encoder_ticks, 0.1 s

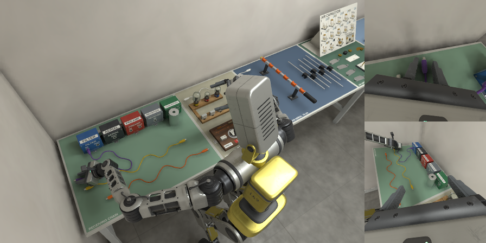R joints 54 42 -12 140 -102 89 2, 375 -110 303, 59 66 -47, 81 -47 35, 110. L joints 72 64 -93 72 -156 56 95, 568 601 24, 51 68 -53, 80 -60 0, 34. Torso joints 330. Base. Camera -154 532 1156, 47 -39 -79, -63 -78 1
2666,2521,1914,3646,889,3066,2069,110,2870,2772,988,2863,271,2684,3124,34,330,0,0,2048

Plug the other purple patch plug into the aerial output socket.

2665,2521,1914,3646,890,3066,2069,110,2859,2764,987,2848,265,2672,3130,34,330,0,0,2048
